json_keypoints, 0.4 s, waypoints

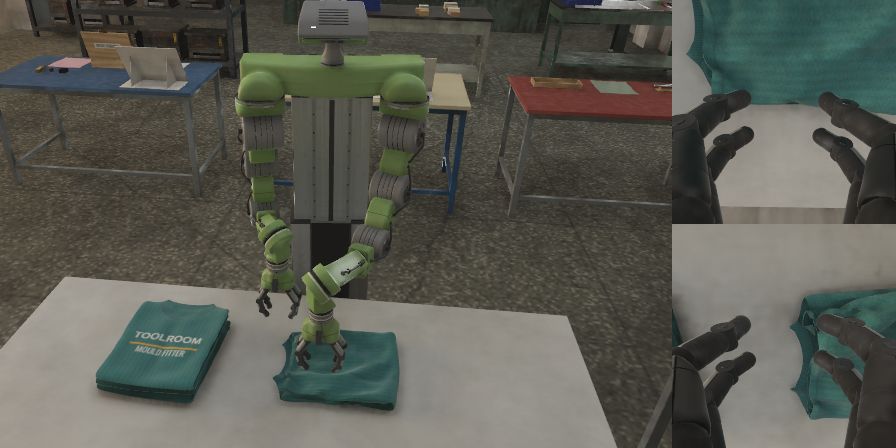R 292 -151 109, 0 0 -100, 12 99 1, 55, tips 18 -35 147, 18 35 146, -18 35 147, -18 -35 147. L 513 -28 120, -1 0 -100, 12 99 0, 55, tips 18 36 146, 18 -35 147, -18 -36 146, -18 35 146. Base. Camera 1562 -18 1160, -86 2 -51, 1 100 1
{"right": {"points": [291.6, -151.1, 229.3, 287.4, -187.5, 109.1, 296.6, -113.6, 109.5], "thumb": [18.3, -35.1, 146.8], "index": [18.4, 35.4, 146.4], "middle": [-18.4, 35.3, 146.9], "ring": [-18.4, -35.0, 146.6]}, "left": {"points": [514.0, -28.0, 240.5, 518.0, 9.0, 120.4, 508.7, -65.5, 120.6], "thumb": [18.1, 35.8, 146.3], "index": [18.4, -35.3, 146.7], "middle": [-18.4, -35.6, 146.3], "ring": [-18.4, 35.4, 146.3]}, "base": [0.0, 0.0, 0.000]}

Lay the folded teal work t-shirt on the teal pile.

{"right": {"points": [292.1, -147.7, 226.7, 288.0, -184.6, 106.5, 297.2, -109.6, 106.9], "thumb": [18.3, -35.3, 146.8], "index": [18.4, 35.7, 146.5], "middle": [-18.4, 35.6, 146.9], "ring": [-18.4, -35.3, 146.7]}, "left": {"points": [512.4, -33.4, 238.6, 522.2, -2.7, 118.5, 501.0, -64.3, 118.7], "thumb": [18.1, 30.8, 146.3], "index": [18.4, -30.3, 146.7], "middle": [-18.4, -30.6, 146.3], "ring": [-18.4, 30.4, 146.3]}, "base": [0.0, -0.1, 0.000]}
